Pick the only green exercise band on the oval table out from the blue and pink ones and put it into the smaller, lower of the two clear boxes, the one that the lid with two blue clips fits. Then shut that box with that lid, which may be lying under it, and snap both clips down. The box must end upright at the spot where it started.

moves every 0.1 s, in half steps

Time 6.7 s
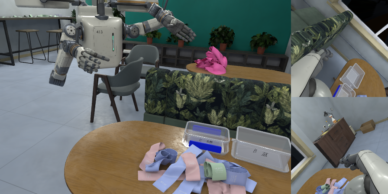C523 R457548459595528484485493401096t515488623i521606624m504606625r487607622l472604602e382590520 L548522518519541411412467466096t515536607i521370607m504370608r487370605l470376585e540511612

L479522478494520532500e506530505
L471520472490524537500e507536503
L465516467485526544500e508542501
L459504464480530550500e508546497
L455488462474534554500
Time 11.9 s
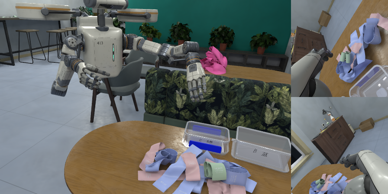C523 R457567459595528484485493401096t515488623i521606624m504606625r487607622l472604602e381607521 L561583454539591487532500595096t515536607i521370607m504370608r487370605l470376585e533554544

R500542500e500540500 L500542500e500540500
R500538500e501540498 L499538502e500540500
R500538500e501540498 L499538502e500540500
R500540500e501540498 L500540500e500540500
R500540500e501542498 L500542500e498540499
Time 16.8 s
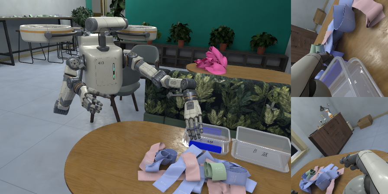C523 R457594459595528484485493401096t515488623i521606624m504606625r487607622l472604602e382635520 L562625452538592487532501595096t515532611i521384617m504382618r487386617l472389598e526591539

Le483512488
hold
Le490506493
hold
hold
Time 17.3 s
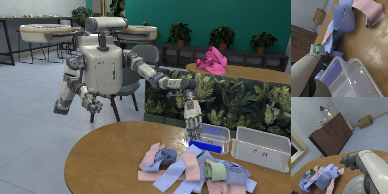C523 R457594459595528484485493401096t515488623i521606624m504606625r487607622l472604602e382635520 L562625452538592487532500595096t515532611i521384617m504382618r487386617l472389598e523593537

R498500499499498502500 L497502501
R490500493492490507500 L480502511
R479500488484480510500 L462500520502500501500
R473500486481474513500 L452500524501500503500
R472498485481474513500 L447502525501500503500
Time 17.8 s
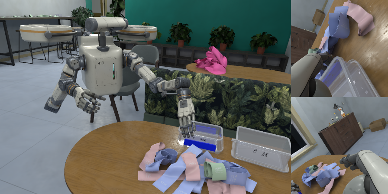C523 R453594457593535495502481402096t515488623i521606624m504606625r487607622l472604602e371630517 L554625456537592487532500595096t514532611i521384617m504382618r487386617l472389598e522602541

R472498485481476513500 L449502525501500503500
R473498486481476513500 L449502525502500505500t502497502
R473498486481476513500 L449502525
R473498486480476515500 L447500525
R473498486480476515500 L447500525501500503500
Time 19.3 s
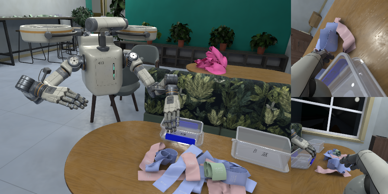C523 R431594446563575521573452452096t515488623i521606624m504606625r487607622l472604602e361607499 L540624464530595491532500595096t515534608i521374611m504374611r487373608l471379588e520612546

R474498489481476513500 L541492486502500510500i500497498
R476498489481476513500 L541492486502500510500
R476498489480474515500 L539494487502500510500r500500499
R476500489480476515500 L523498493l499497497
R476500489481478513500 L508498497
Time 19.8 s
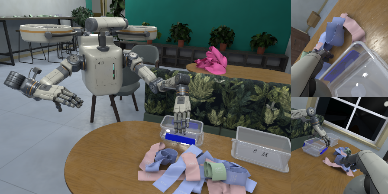C523 R423594443548586519587456479096t515488623i521606624m504606625r487607622l472604602e365598492 L548623461522597492532500595096t515534609i521373609m504372610r487372606l470378588e523603542

R485500493488486508500
R496498498497494503500
hold
hold
L504510500
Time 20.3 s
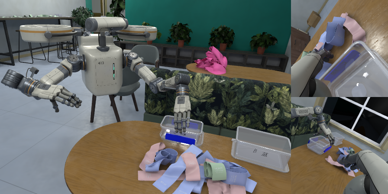C523 R422594443545587519589458485096t515488623i521606624m504606625r487607622l472604602e367596490 L548623461523597492532500595096t515534609i521373609m504372610r487372606l470377586e523603542

L510516498t500497503i500506505m500505505r500505505l502506506
L507512499t500490508i500512509m500511509r500511509l502511511
Lt500487509i500512509m500511509r500512509l502512511
Lt500497503i500513508m500512508r500513509
Lt501501498i500501500m500500499r500505503l500501501
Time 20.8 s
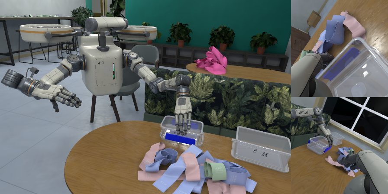C523 R422594443545587519589457485096t515488623i521606624m504606625r487607622l472604602e367596490 L549624461523597492532501595096t515530613i521383618m504384620r487385617l472390598e523603542

Lt500498500i500502500r500501500
L500506500502500501500t500494503i500502501m500499499r500501500l499500500
L500504500t500491506i500503502m500502501r500499500l500503502
Lr500499499
Li500505502m500502501r501500500
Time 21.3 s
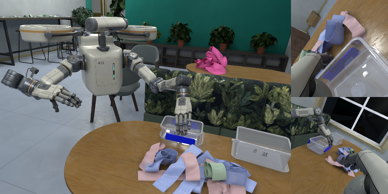C523 R422594443545587519589457485096t515488623i521606624m504606625r487607622l472604602e367596490 L549625461523597492532500595096t515525616i521381616m504383619r487383616l472391599e523603542

Lt499497501i501507503r501502501
Li501508504m500504502r501502501
Lt499497500i500509504r500503501
hold
Lt498496501i500510504m500505501r500503501
L500500500t498496502i500511505m500506501
L500488500
L500470500t498495502i500512505m500507502r500504502
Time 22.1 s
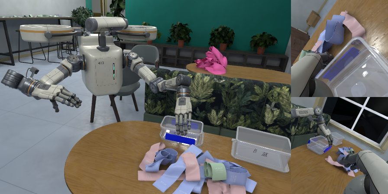C523 R422594443545587519589458485096t515488623i521606624m504606625r487607622l472604602e367596490 L549624461522597493532500595096t516523617i521381617m504383619r487383616l472391599e523602541

L500450500t497494502i500513505
L501438498
L501432498t496493503i500514506m500508502r501505502
L498434499
L500458500t497491503i500515506r501506502
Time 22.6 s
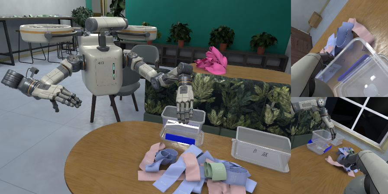C523 R422594443545587519589458485096t515488623i521606624m504606625r487607622l472604602e367596490 L549608461523597493532500595096t515524617i521382617m504384620r488384616l472391599e524593538

L500486500
hold
hold
L455502497500510500500
L411502493500522500500t497492502i500514505m500508502r500505502
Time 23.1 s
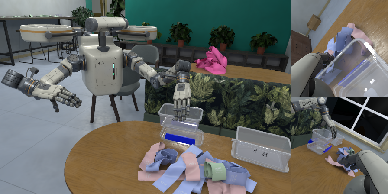C523 R422594443545587519589458485096t515488623i521606624m504606625r487607622l472604602e367596490 L543607460522597491537500593096t515523617i521383617m504384620r488384616l472391599e524593538

L392504491501526503500
L397504491501526503500e478518490
L397504491501526503500e484512493
L394502492501526503500t496494502i500515506m501509502e490504493
L394504492501526503500e496496494
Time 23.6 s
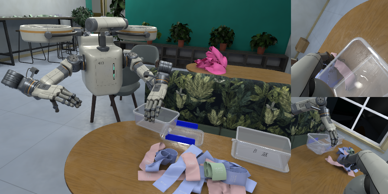C523 R422594443545587519589458485096t515488623i521606624m504606625r487607622l472604602e367596490 L514608457518597487558500581096t516523617i521382617m504384620r488384616l472391599e518598535

R500500500 L394504492501526503500e501486494
L398504493501526503500e496482489
L399502492501524503500e480488482
L395504490501526503500e463496475
L399508492501524503500e457500474
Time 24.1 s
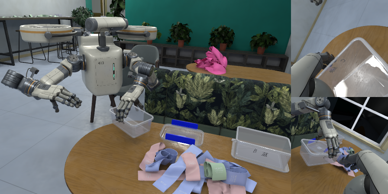C523 R422594443545587519589458485096t515488623i521606624m504606625r487607622l472604602e367596490 L485609455513598485576500565096t515523617i522382617m505384620r488384616l472391599e514595531

L414518492501518503500
L426532493499514502500
L441550495
L457558498500502500500
L474552499
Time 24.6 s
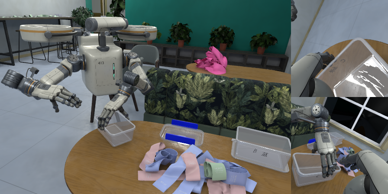C523 R422594443545587519589458485096t515488623i521606624m504606625r487607622l472604602e367596490 L468621453512598484582500558096t515523617i522382617m505384620r488384616l472391599e505600529

L489538500t502495502i500511504m500507502r500505502
L498520499t499498501i500504502m500502501r500502501
L501506498t499501499i500499499m500499499r500499499l500499499
Lt500503498i500497498m500497497r500496497l500497498
Lt499505497i500496497m500495496r500496497l500495496
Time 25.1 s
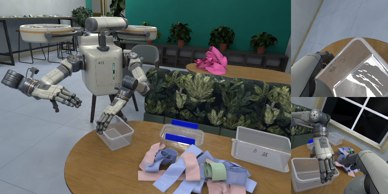C523 R422594443545587519589458485096t515488623i521606624m504606625r487607622l472604602e367596490 L467625453512598484582500558096t517526616i522379615m505381618r488381614l472389598e504603530

Lt499507495i500494495m500493494r500492493l499491492
Lt498505496i500496497r500494495
Lt499502498i499499499m499497498r500496497l499493494
hold
hold
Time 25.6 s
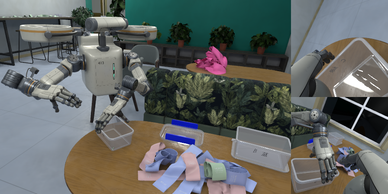C523 R422594443545587519589458485096t515488623i521606624m504606625r487607622l472604602e367596490 L467625453512598484582500558096t515531612i521376612m504375613r488375609l471380589e504603530

L502464501
L506432501t500495503i500507505m500506505r500507505l501505505
L528436502497494503500t500489507i500513509m500513509r500513509l501510509
L553462504494486504500t500488507i500513508m500513508r500513509l501510509
L581482506492480503500i500513508m500513508r500512507l500511508
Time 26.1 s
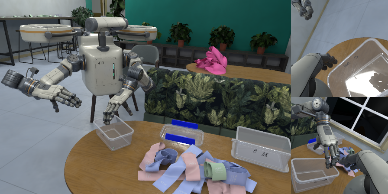C523 R422594443545587519589457485096t515488623i521606624m504606625r487607622l472604602e367596490 L476612454511598481577503563096t515521618i521388621m504387622r488387618l472389597e508599529

L593494507492478503500i500512505m500512504r500512504l500510507
L600500508491476505500t500497502i500511504m500512503r500512503l500509506e558512541
L600500508489476504500t500495503i500506502m500505501r500508501l500504503
R500500500 L600500508489476504500t500493503i500501499m500504500
L599500509489476504500t500491503i501497499m500499500l501502501
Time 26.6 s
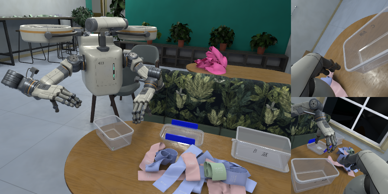C523 R422594443545587519589457485096t515488623i521606624m504606625r487607622l472604602e367596490 L503612456512596475561513578096t515513623i520403627m504399625r488400622l472399604e522602540

L599500509489476504500t500496501m500503500
L601500508489476504500t500501500m500501500
L600500508492476503500t500492502i500494499m500501500
L598502507492476503500t500483503i500499500m500502500
L598512507492482503500t500494502i500496499m500501500
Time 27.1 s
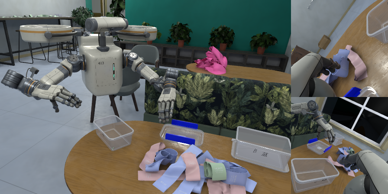C523 R422594443545587519589457485096t515488623i521606624m504606625r487607622l472604602e367596490 L531612458514594469541523588084t515500626i521401626m504401625r488400621l473400605e530604550

L596520506495488502500t500491501i500502500m500503500
L592532506497492501500t500507499i500497499m500499500
L583536506i500499499
L550526505i500499499
L517508501t500503499i500501500
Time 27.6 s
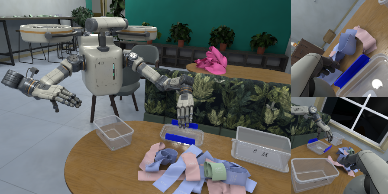C523 R422594443545587519589458485096t515488623i521606624m504606625r487607622l472604602e367596490 L551619460515594468537525590089t515505625i521400625m504401625r488400621l473400605e532603554

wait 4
L498500499
hold
L498500499
hold
hold
hold
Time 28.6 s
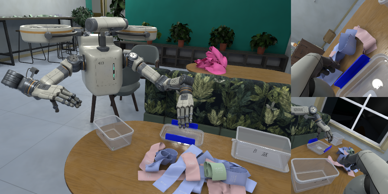C523 R422594443545587519589457485096t515488623i521606624m504606625r487607622l472604602e367596490 L550619460515594468537525590090t515506624i521401626m504401625r488400621l473400605e532603553

L500528500t500497501i500501500m500501500r500501500l500501500
L498556499t500491502i500504501m500502500
L498564499t500496501i500501500m500501500
L500552500t500495500i500502500m500501500
L501532503t500504499i500496499m500496499r500496499l499494497
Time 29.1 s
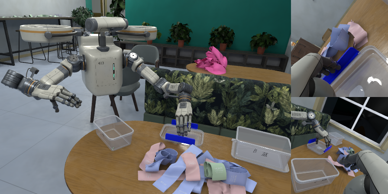C523 R422594443545587519589458485096t515488623i521606624m504606625r487607622l472604602e367596490 L550631459515594468537525590082t515500626i521403626m504402625r488401621l473405607e530608555

Lt500513496i500489496m500489497r500489497l499489494
Lt500520493i500484494m500484496r500485496l499485491
Lt500517493m500487496l499489493
Li500493497m500490497
Lt500508497i500496498r500497499
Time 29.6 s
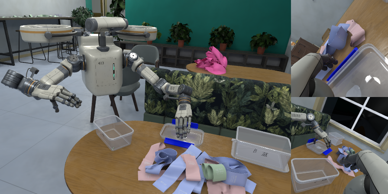C523 R422594443545587519589458485096t515488623i521606624m504606625r487607622l472604602e367596490 L550633460515594468537525590096t515518619i521388620m504386621r488386618l473393600e530609555

Lt500503499m500499499l499496497
Lt500501500m500501500
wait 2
Ll499496497
hold
L501500498
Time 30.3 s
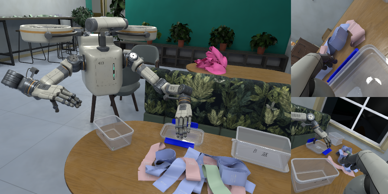C523 R422594443545587519589458485096t515488623i521606624m504606625r487607622l472604602e367596490 L550632460515594468537525590096t515521618i521386619m504386620r488385617l472390599e530609555

hold
L500500500l500497498
hold
hold
L501498503505498498500t500488506i500511506m500511505r500513504l500515509
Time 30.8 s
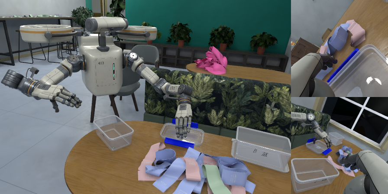C523 R422594443545587519589458485096t515488623i521606624m504606625r487607622l472604602e367596490 L550633460515594468537524590096t515521619i521386619m504386621r488385617l472388597e530609555

L501494507512496497500l500513508
L503490508515496496500t500487505i500512505m500511504r500511504l500512507
L503492508516496494500t500489502i500512502m500510501r500508501l500504502
L503494508518496495500i500511500m500512500r500506500
L503494508517498497500i500504500m500505500
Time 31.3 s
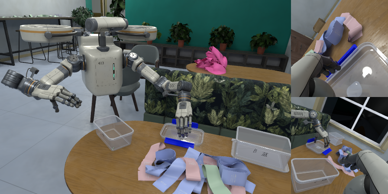C523 R422594443545587519589458485096t515488623i521606624m504606625r487607622l472604602e367596490 L551631462520597483534509594082t515503625i521406626m504405625r488402621l472403606e531604553

L503494508517498497500t500496500i500503500m500505500r500505500
L501496507518496495500m500501500r500504500l500503502
L498498504518494495500t500485501i500509500m500505500
L500502500519494493500t500495500i500501500m500502500l500499500
L501506498519496491500t500483500i500508501m500506500l500501500
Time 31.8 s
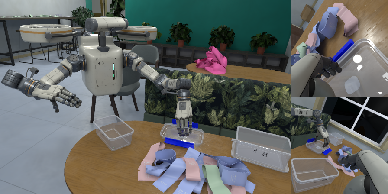C523 R422594443545587519589458485096t515488623i521606624m504606625r487607622l472604602e367596490 L552630464526597501530491595068t515492625i521411626m504409625r488407621l472405607e530599547

L499510497521496492500t500507499i500496500m500499500
L499510497520494494500
L500508496519494493500t500513499i500492499m500494500r500498500l501500500
L499504497513498495500t500518498i500484498m500484500r500486500l500491496
Lt500524493i500477492m500480496r500477495l500481489
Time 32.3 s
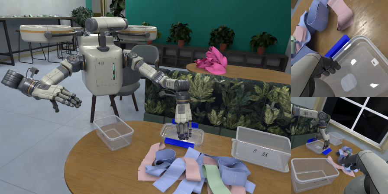C523 R422594443545587519589458485096t515488623i521606624m504606625r487607622l472604602e367596490 L552632464530594517526475593092t515506624i521398625m504399626r488398622l472401605e526593539

Lm500482495
Lm500488494
Lt500513494i500491496m500490495r500495497l500496497
Lt500515494i500491497m500490496r499496497
Lt500518492i500491496m500490496r499496498
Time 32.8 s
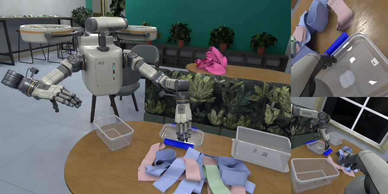C523 R422594443545587519589458485096t515488623i521606624m504606625r487607622l472604602e367596490 L552632464530594517526475593096t515523617i521383618m504382618r488383615l472386595e526593539

Lt500504498i500499499m500498499r500499500
Lt502498501i500502501m500502501
Lr500501501
L500498500498496499500t500496502i500506504m500506504r500507504l500506504
L497488501494486499500t499488507i500513507m500512507r500514506l500511508
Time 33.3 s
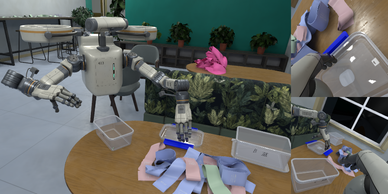C523 R422594443545587519589458485096t515488623i521606624m504606625r487607622l472604602e367596490 L552632464530594517523476594096t516522617i521386620m504385620r488386618l472390598e526593540

L495478502489476500500i500513507m500512506r500513505
L493472501485470500500i500513504m500512503r500512503l500509506
L493474501485468500500t500487503i500512502m500512501r500512501l500508505
L490480502485468500500i500510500m500512500r500512500l500509504
L488486503487470499500m500512500r500511500l501510504
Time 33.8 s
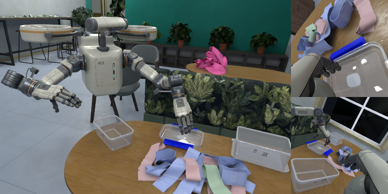C523 R422594443545587519589457485096t515488623i521606624m504606625r487607622l472604602e367596490 L549625465527596511495489599083t516504625i521407626m504405625r488407622l472406608e529598545

L485492504487470499500t499492500i500507499m500512500r500511500l500512503
L481496503485468500500t499489500i500510500m500512500r500512500l500513501
L479500504485468500500t500490500i500511500m500512500r500512500
L479502504485468500500t500490500i500511500m500512500r500512500
L478504505487468501500t500490500i500512500m500510500r500505500l499504499
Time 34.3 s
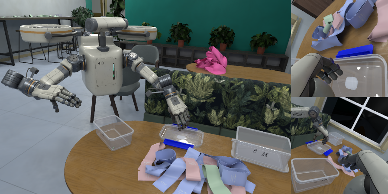C523 R422594443545587519589458485096t515488623i521606624m504606625r487607622l472604602e367596490 L544625465524597505466503594053t515490625i521421626m504424625r488424622l473422609e528604548

L479504504487470499500t500490500i500505500m500505500r500505500l500503500
L477502503486470498500t500490500i500505500m500503500l500503500
L477504503485470500500t500496499i500504499m500503499
L478504505487468501500t501485497i500511498m500506499
L478504505487468499500t500495499i500503500m500501500
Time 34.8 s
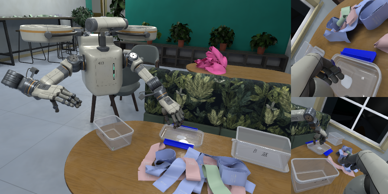C523 R422594443545587519589458485096t515488623i521606624m504606625r487607622l472604602e367596490 L538626466524597500440515578028t515475623i521433624m504431624r488428622l473425609e524610548

L479502504486468498500t501485497i500506499m500503500e484510493
L479504504487470501500t499505501i500495501m500497501
L476502505485470500500
L476502505486470498500
L479504504487468499500t500504501
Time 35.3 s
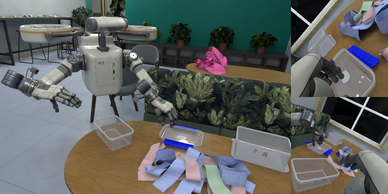C523 R422594443545587519589458485096t515488623i521606624m504606625r487607622l472604602e367596490 L532626467527596493421526555034t514477624i521429625m504429625r488428622l473425609e518613545

L479504504487468501500i500499500
L477504503485468500500
L479502504487472499500
L486502502492484499500
hold
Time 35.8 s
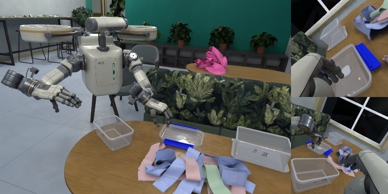C523 R422594443545587519589458485096t515488623i521606624m504606625r487607622l472604602e367596490 L527627468529595489411531532035t515478624i521428625m504429625r488428622l473425609e511615542

hold
L500500500502500501500
hold
hold
Rt500497499i500504498m500502499
Rt499489495i500513494m500508496r500505498l500502499
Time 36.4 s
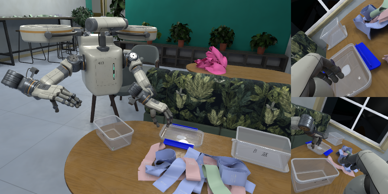C523 R422594443545587519589457485096t515487623i521606624m504607625r487607622l472604602e367596490 L527627468529595490410530532035t515478624i521428625m504429625r488428622l473425609e511615541

Rt498482490i500520488m500517490r500512493l499507495
Rt503480486i500521485m500518487r500520486l498515488
Rt502485488i500514488m500512490r500515489l498517485
Rt502492492m500509491l499512488
Rt498497496i500503495r500507494
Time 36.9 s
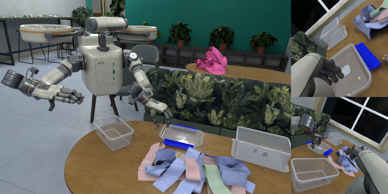C523 R422594443545587519589457485096t516464607i521629608m504628610r487626609l470621588e367596490 L527627468529595490410530533035t515478624i521428625m504429625r488428622l473425609e511615541

Rt497499499i500501498m500504497l499504495
Rt499500499l499504496 L500502500
Rr500501499 L500516500
Rl499502497 L497532501
L497538501
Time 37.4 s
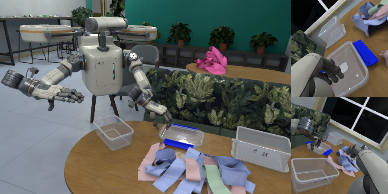C523 R422594443545587519589458485096t515464606i521629607m504630608r487631604l469624584e367596490 L526632468529595490410530533035t515478624i521428625m504428625r488428622l473425609e510617542

L499532502
L499520502
L500506500
hold
Rl500500501 Lt500495500i500505500m500505500r500505500l500504500
hold
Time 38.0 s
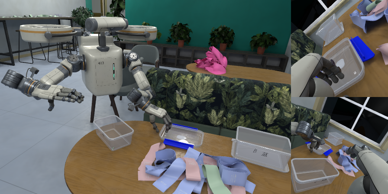C523 R422594443545587519589457485096t515464606i521629607m504630608r487631604l469625583e367596490 L526635468529595490410530533031t515476624i521430625m504431626r488430622l473427609e509619544

Rl501500500 Lt500495500i500505500m500505500r500505500l500504500
Lt500495500i500505500m500505500r500505500l500505500
Rl500501499 Lt500496500i500505500m500505500r500505500l500505500
Lt500496500i500505500m500506500r500505500l500505500
Lt500496500i500505500m500506500r500505500l500505500
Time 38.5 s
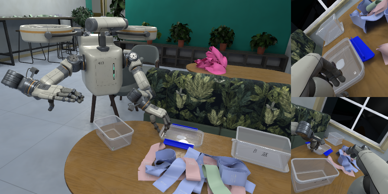C523 R422594443545587519589458485096t515464606i521629607m504630608r487631604l469626583e367596490 L526635468529595490410530533016t515470624i521438625m504439626r488438622l472434609e509619544

Lt500495500i500505500m500506500r500505500l500506500
Lt500495500i500505500m500506500r500506500l500506500
Lt500495500i500506500m500506500r500506500l500506500
Lt500495500i500506500m500506500r500506500l500506500
Lt500499500i500506500m500501500r500506500l500506500
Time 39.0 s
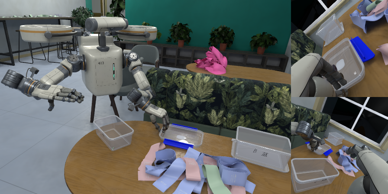C523 R422594443545587519589457485096t515464606i521629607m504630608r487631604l469626583e367596490 L526635468529595490411531533004t515464625i521446626m504446627r488446622l472444610e509619544

Lt501492497i499504498m500503498r500506500l500507500
Lt503477491i499510495m501507496
Lt505464482i498516491m501510494r501505497
Lt505463480i499518491m501511494r501507497
Lt505463480i500520490m500512494
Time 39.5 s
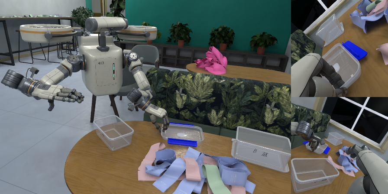C523 R422594443545587519589458485096t515464606i521629607m504630608r487631604l469626583e367596490 L526635468529595490411531533000t516461624i517446625m504447625r488452621l472450610e509618544

Lt504465481i503522490r500502499
Lr500501499l500501500
Lr500501500
hold
R506498501t500504504i500495504m500495504r500495505l501496505 L500496500
R542488510502504490500t500505505 L500468500
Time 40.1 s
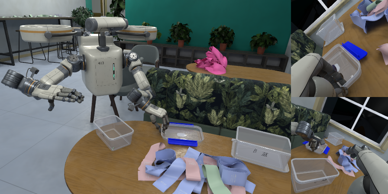C523 R423594443545587519589457485096t515464606i521629608m504630609r487630605l469625584e367596490 L526635468529595490411531533000t517461624i520446626m502449625r488453621l472450610e510618544

R578478517507508479500i500496504m500495505r500494505l501496505 L501438498499500502500t502464480i499522489
R593474522509508475500t500503503i500497504m500496504r500496503l501497504 L499428502495500506500e514472484
R595474523507508475500t500502502i500497503 L499432506490502513500
R597472524508508473500t500502502 L502438510487504520500t501465481i499521490m503511495r501503499
R598472522508508473500t500501500i500497501m500498500e533532504 L500442511481506527500
